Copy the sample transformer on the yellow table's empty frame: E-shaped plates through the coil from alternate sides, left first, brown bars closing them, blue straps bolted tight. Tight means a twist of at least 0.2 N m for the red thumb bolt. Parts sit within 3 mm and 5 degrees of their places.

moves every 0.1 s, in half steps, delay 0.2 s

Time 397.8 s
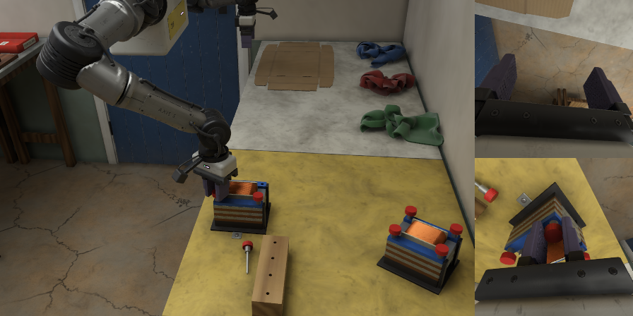C533 R480676481500600500434500575023e416580469 L504658703500600500487500401094e449628761

R500500500500614500500
R500500500500614500500e493506499
R500500500500614500500
R500500500500616500500
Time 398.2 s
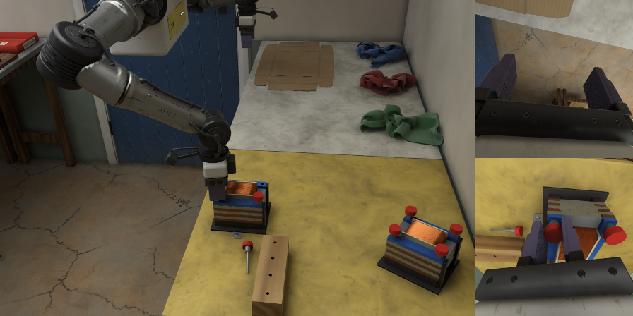C533 R480676481500600500510500599023e416581469 L504658703500600500487500401094e449628761

R500500500500616500500
R500500500500616500500
R500500500500614500500
R500500500500614500500
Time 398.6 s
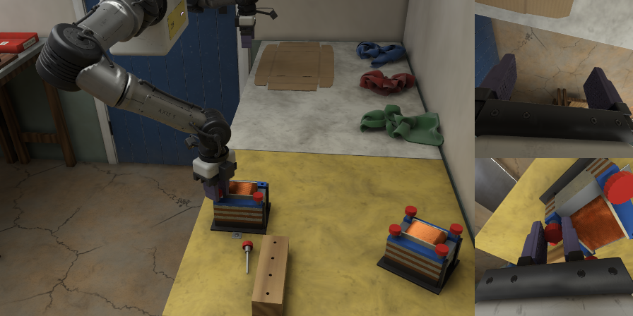C533 R480676481500600500580500560023e416581469 L504658703500600500487500401094e449628761

R500500500500616500500
R500500500500616500500
R500500500500614500510
R500500500500614500507
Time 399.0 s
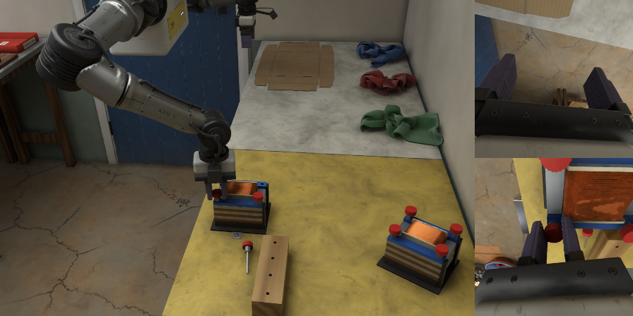C533 R480676481500600500598500482023e416581469 L504658703500600500487500401094e449628761

R500500500500608500500
R500500500500570500500
R500500500500528500500
hold
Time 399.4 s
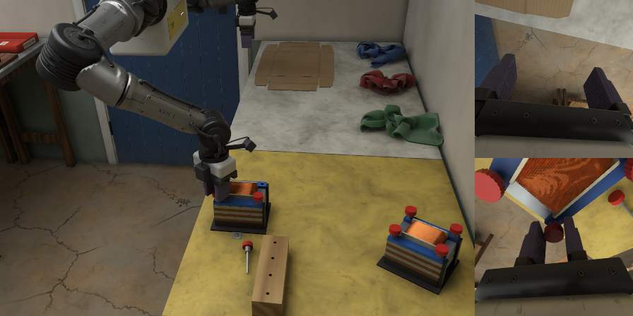C533 R480676481500600500558500419030e416581469 L504658703500600500487500401094e449628761

hold
hold
hold
R500500500500454500500
R500500500500408500500
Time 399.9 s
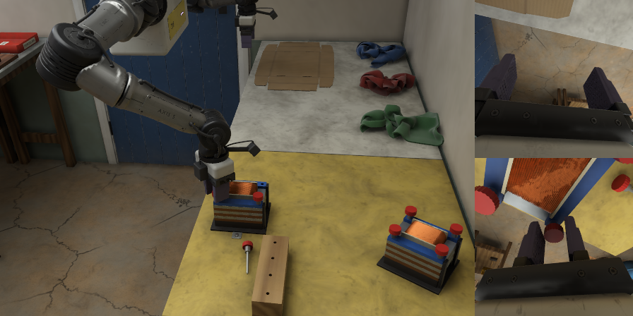C533 R480676481500600500554500416030e416581469 L504658703500600500487500401094e449628761

R500500500500386500500
R500500500500386500500
R500500500500386500500
R500500500500386500500e497504499
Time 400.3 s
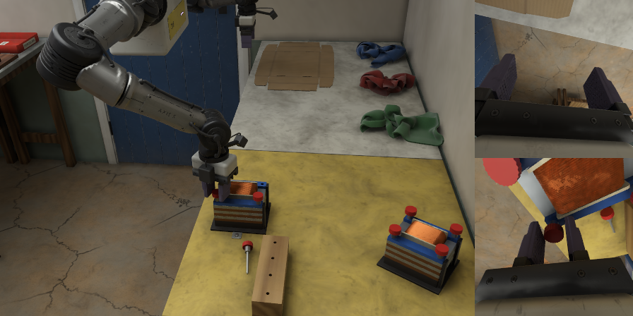C533 R480676481500600500596500473030e416581469 L504658703500600500487500401094e449628761

R500500500500384500500
R500500500500386500500
R500500500500386500500
R500500500500386500500
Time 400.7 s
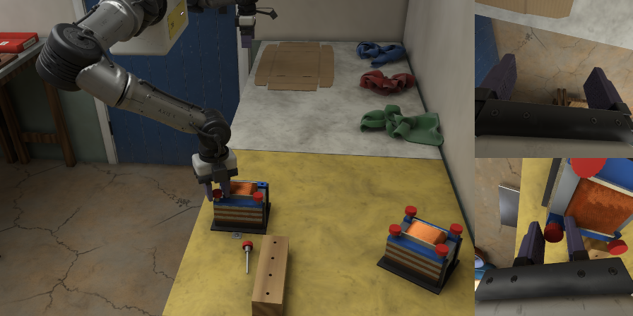C533 R480676481500600500586500552030e416581469 L504658703500600500487500401094e449628761

R500500500500384500500
R500500500500384500500
R500500500500386500500
R500500500500386500500
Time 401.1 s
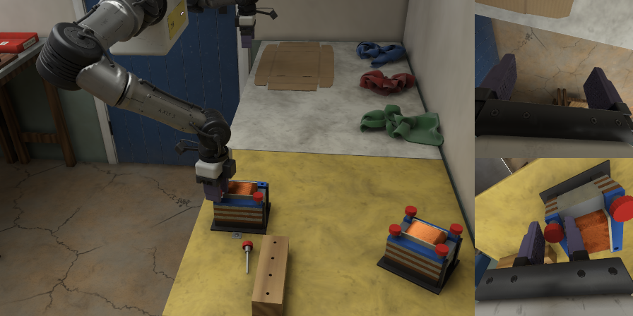C533 R480676481500600500521500598030e416581469 L504658703500600500487500401094e449628761

R500500500500384500500
R500500500500386500500
R500500500500386500500
R500500500500386500500
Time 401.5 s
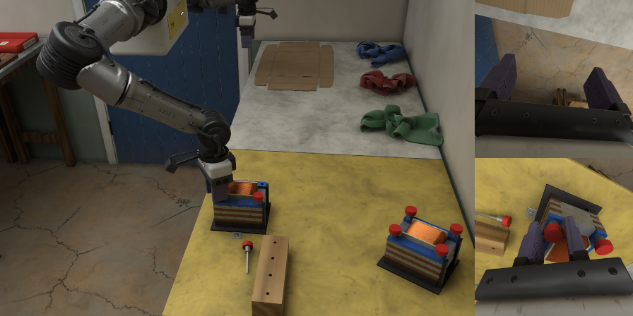C533 R480676481500600500443500582030e416580469 L504658703500600500487500401094e449628761

R500500500500384500500e493504499
R500500500500384500500
R500500500500384500500
R500500500500386500500
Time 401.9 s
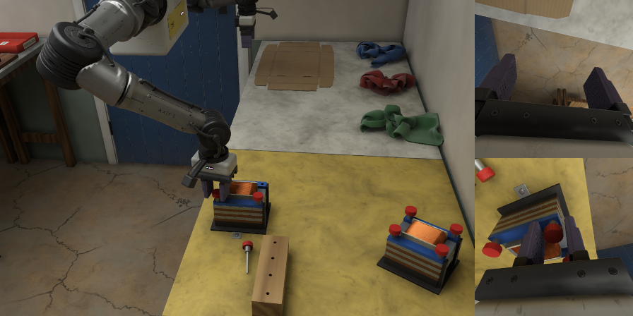C533 R480676481500600500401500514030e416581469 L504658703500600500487500401094e449628761

R500500500500386500500
R500500500500384500500
R500500500500384500500
R500500500500386500500
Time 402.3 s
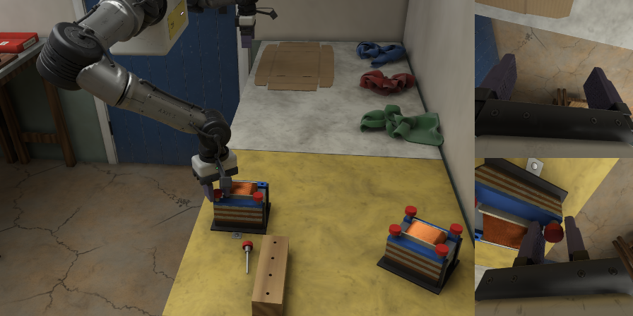C533 R480676481500600500422500437030e416581469 L504658703500600500487500401094e449628761

R500500500499386498500
R500500500500394500500
R500500500500430500500
hold
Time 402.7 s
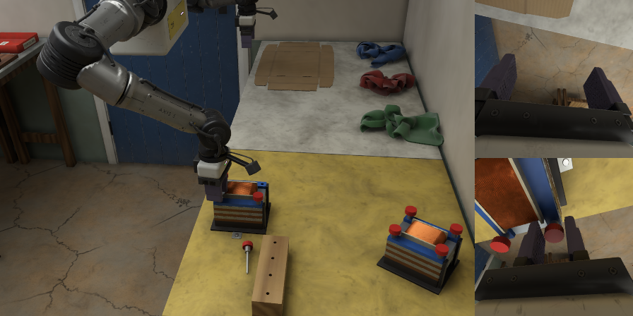C533 R480676481500600500491500400030e416580469 L504658703500600500487500401094e449628761

hold
R500500500500500500470
hold
hold
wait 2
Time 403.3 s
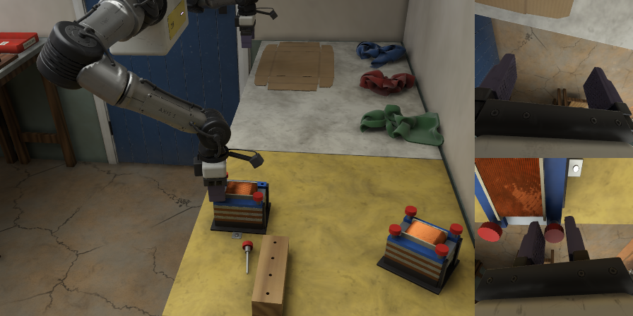C533 R480676481500600500504500400030e416580469 L504658703500600500487500401094e449628761

R500500500
hold
hold
R500500500500546500500
R500500500500592500500
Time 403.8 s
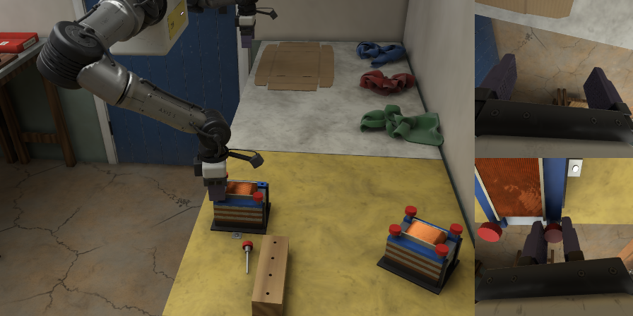C533 R480676481500600500503500400023e416580469 L504658703500600500487500401094e449628761

R500500500500614500500
R500500500500614500500
R500500500500614500500
R500500500500614500500
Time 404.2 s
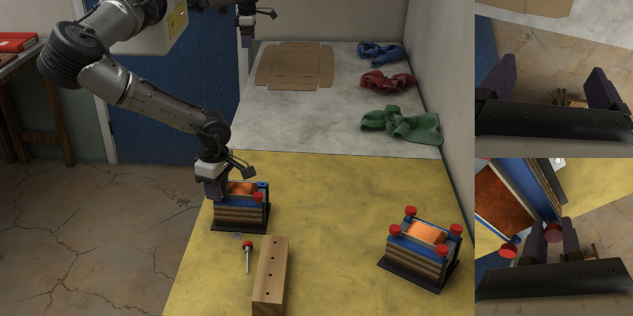C533 R480676481500600500437500423023e417580469 L504658703500600500487500401094e449628761

R500500500500616500500
R500500500500616500500
R500500500500614500500e493506499
R500500500500614500500
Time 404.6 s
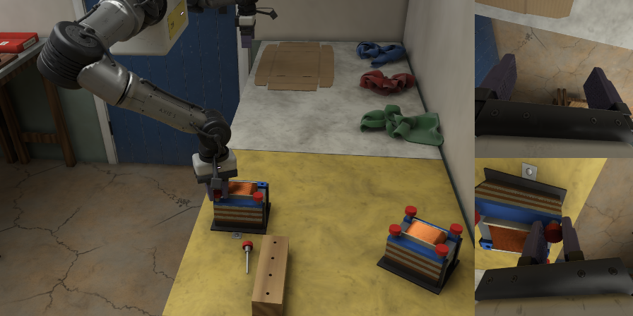C533 R480676481500600500400500494023e417580469 L504658703500600500487500401094e449628761

R500500500500614500500
R500500500500614500500
R500500500500616500500
R500500500500616500500
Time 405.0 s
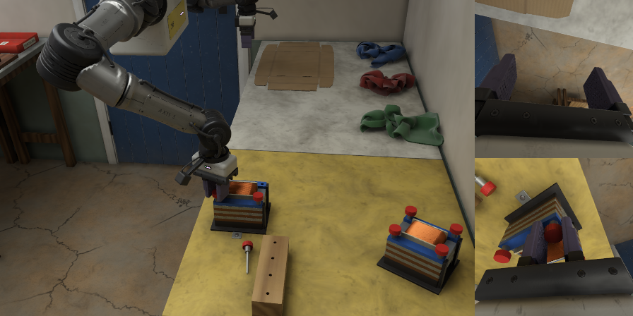C533 R480676481500600500427500568023e416581469 L504658703500600500487500401094e449628761

R500500500500616500500
R500500500500616500500
R500500500500614500500
R500500500500614500500
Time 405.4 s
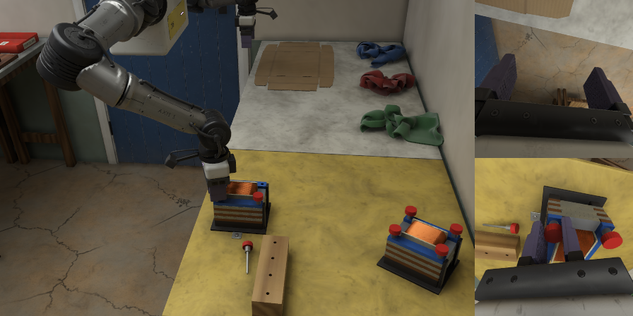C533 R480676481500600500501500600023e416581469 L504658703500600500487500401094e449628761

R500500500500614500500
R500500500500616500500
R500500500500616500500
R500500500500614500500
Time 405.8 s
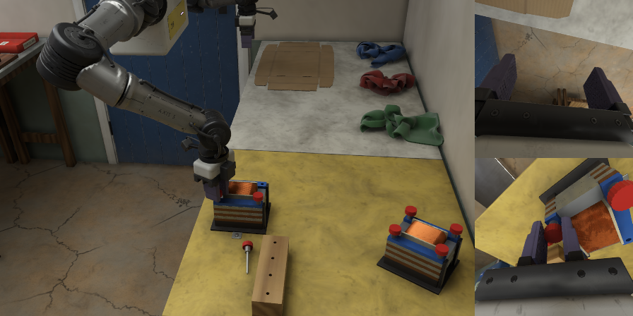C533 R480676481500600500573500568023e416581469 L504658703500600500487500401094e449628761

R500500500500614500500
R500500500500614500500
R500500500500616500500
R500500500500616500510
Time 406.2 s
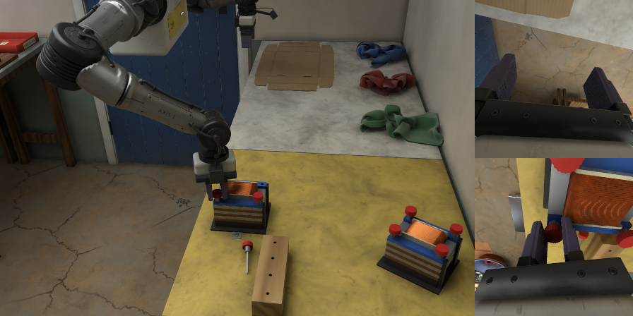C533 R480676481500600500600500493023e416581469 L504658703500600500487500401094e449628761

R500500500500614500507e496506500
R500500500500606500500
R500500500500570500500
hold
